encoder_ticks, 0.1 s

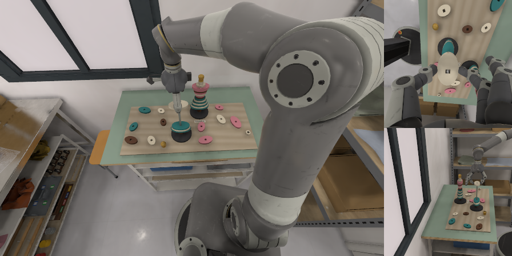R joints -14 16 31 97 -32 82 5, 456 327 277, 0 0 -100, 95 32 0, 48, tips 0 -37 175, 30 94 176, 0 34 177, -30 94 176. Torso joints 750. Base. Camera 10 171 767, 55 11 -83, 19 -98 0
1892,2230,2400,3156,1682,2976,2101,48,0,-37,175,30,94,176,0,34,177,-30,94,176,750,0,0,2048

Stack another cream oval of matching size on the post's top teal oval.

1885,2232,2391,3166,1688,2962,2162,32,0,-28,174,30,94,176,0,22,175,-30,94,176,750,0,0,2048
